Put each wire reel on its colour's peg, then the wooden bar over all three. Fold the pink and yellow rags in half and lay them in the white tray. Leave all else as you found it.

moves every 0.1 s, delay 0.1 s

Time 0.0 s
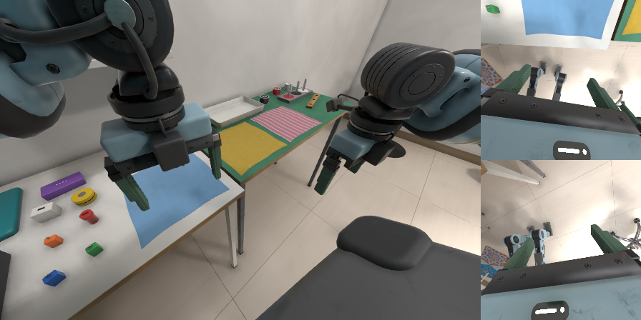C542 R559570310500600500585500553110e631542300 L480554292501600500586499552110e419511246

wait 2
B501498500
B502495501
B503493501
B503491502
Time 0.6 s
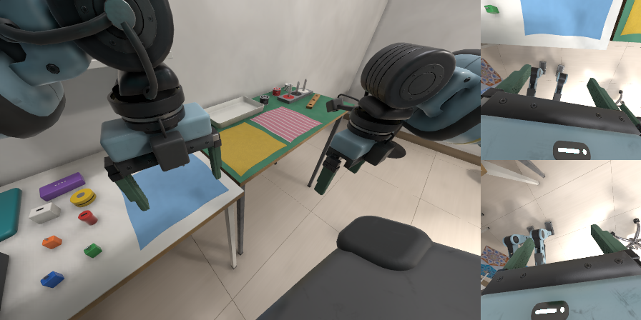C542 R559570310500600500585500553110e631542300 L480554292501600500586499552110e419511246

B504489502
B505486502
B506484503
B506482503
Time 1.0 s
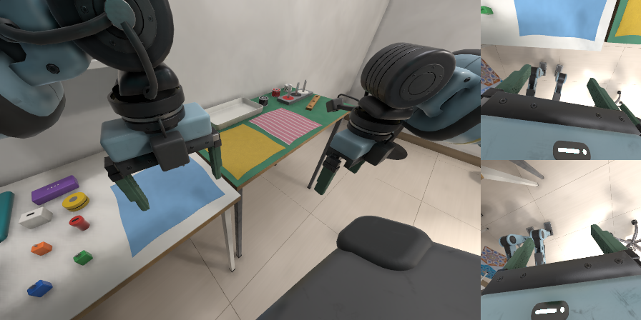C542 R559570310500600500585500553110e631542300 L480554292501600500586499552110e419511246

B507481503
B508479504
B509477504
B509475504
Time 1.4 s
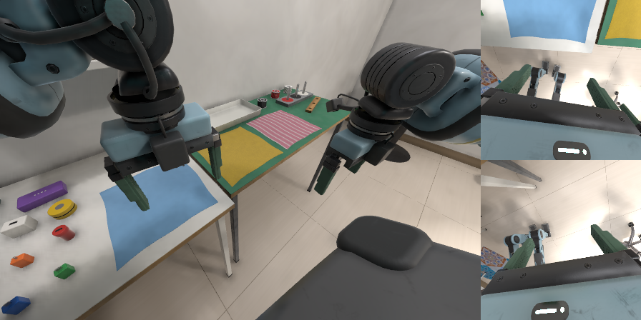C542 R559570310500600500585500553110e631542300 L480554292501600500586499552110e419511246

B510473505
B511471505
B511470505
B512468506
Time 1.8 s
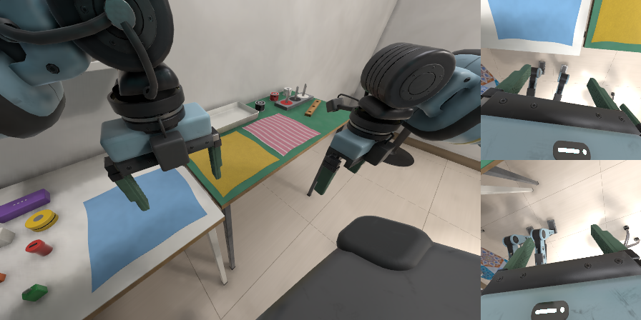C542 R559570310500600500585500553110e631541300 L480554292501600500586499552110e419511246

B512467506
B512466506
B513465506
B514464506
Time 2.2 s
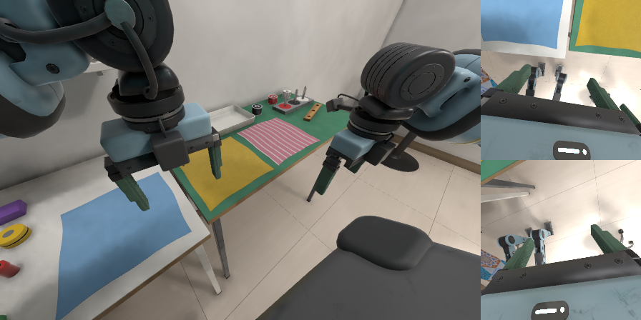C542 R559570310500600500585500553110e630542298 L480554292501600500586499552110e418511245

B514463506
B514462507
B514462507
B515461507
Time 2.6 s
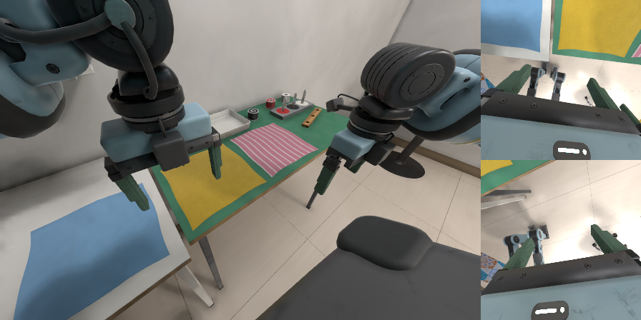C542 R558570310500600500585500553110e630542298 L480554292501600500586499552110e418511245

B515460507
B515460507
B515460507
B515460507
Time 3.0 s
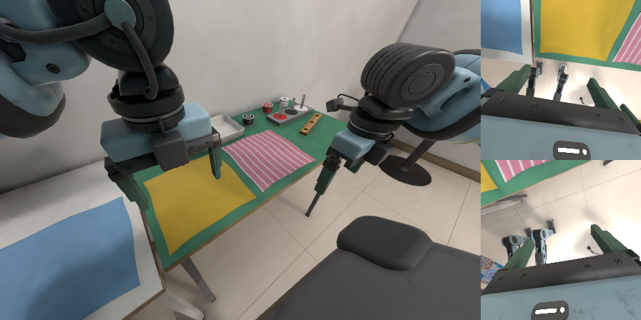C542 R558570310500600500585500553110e630541298 L480554292501600500586499552110e417511245

B515460507
B515460507
B515460507
B514460507
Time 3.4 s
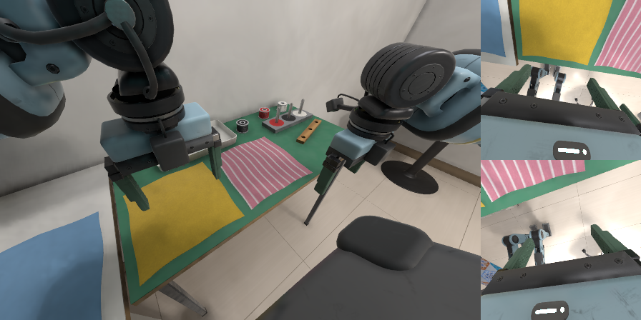C542 R559570310500600500585500553110e630542298 L480554292501600500586499552110e418511245

B514461507
B514463506
B514464506
B513464506
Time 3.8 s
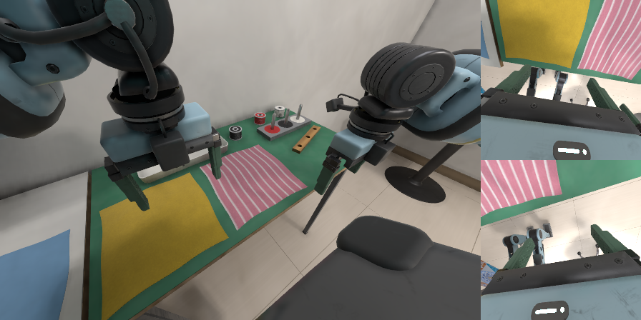C542 R558570310500600500585500553110e631541300 L480554292501600500586499552110e419511246

B513464506
B513466506
B512467506
B512469506
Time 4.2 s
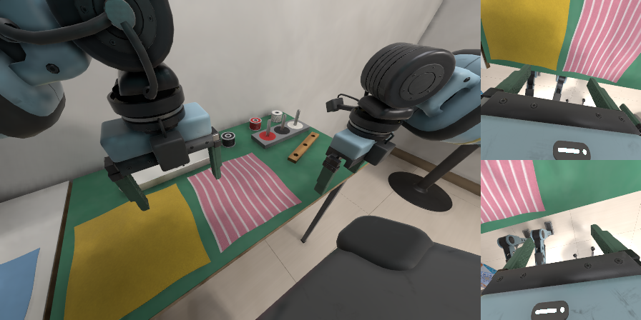C542 R559570310500600500585500553110e631541300 L480554292501600500586499552110e419510246

B511471505
B510472505
B510473505
B509475504
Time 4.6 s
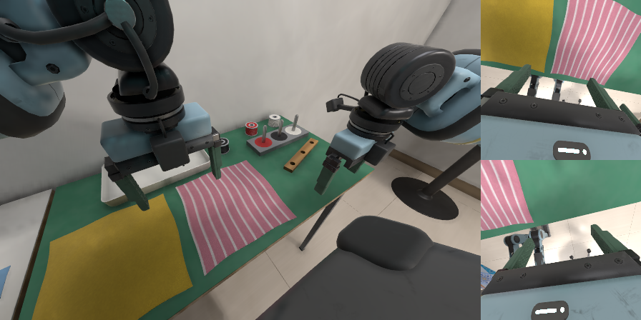C542 R559570310500600500585500553110e630542299 L480554292501600500586499552110e418511245

B509477504
B508479504
B507481503
B506483503
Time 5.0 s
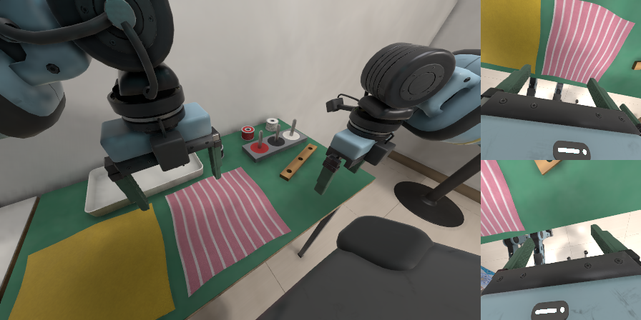C542 R558571310500600500585500553110e631541300 L480554292501600500586499552110e419511246

B505485503
B505487502
B504489501
B503491501
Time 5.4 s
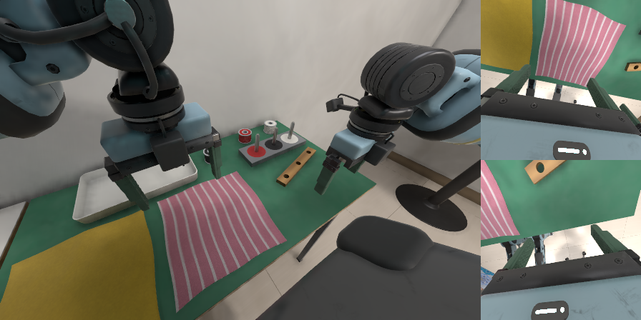C542 R558570310500600500585500553110e631541300 L480554292501600500586499552110e419511246

B502494502
B502496501
hold
hold
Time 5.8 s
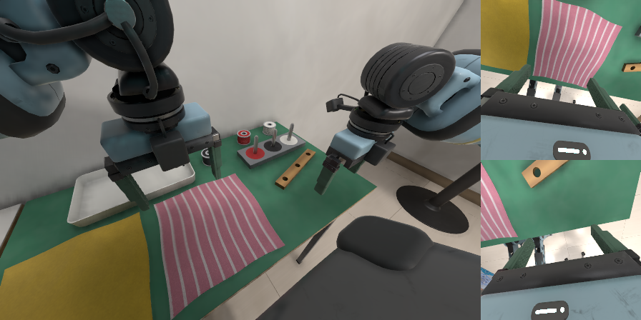C542 R558570310500600500585500553110e631541300 L480554292501600500586499552110e419511246

hold
R498499506500501500470
R496499515501501500500
R493499528502502501500
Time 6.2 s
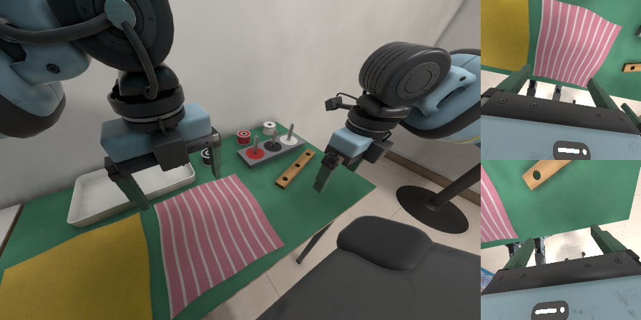C542 R558570313500600501586500552095e629543302 L480554292501600500586499552110e419511246

R491498538502503501500
R489497546503504501500
R488497550503504501500e481506518
R488497551503504502500e481498516
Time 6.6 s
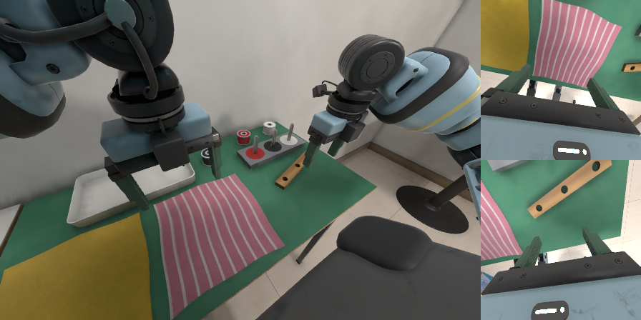C542 R553569332498600504588500547080e622546309 L480554292501600500586499552110e419511246

R488496551504505502500e480496516
R487496551504505501500e479494516
R487497551504504501500e477495516
R488496552504504502500e475497516
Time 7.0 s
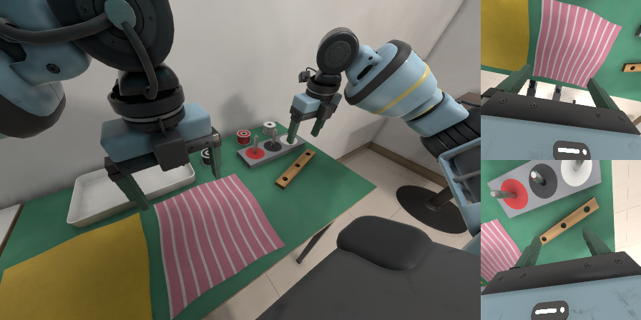C542 R547568354497600509591499541080e612544316 L480554292501600500586499552110e419511246

R488497551504505502500e474499515
R487496552504505502500
R487496551504504501500
R487497552504504501500
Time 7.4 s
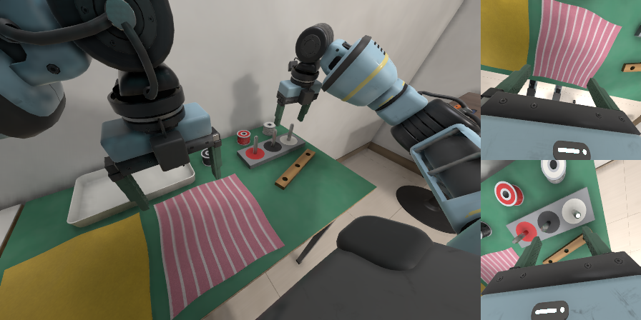C542 R542566376496599513594500535080e599544323 L480554292501600500586499552110e419511246

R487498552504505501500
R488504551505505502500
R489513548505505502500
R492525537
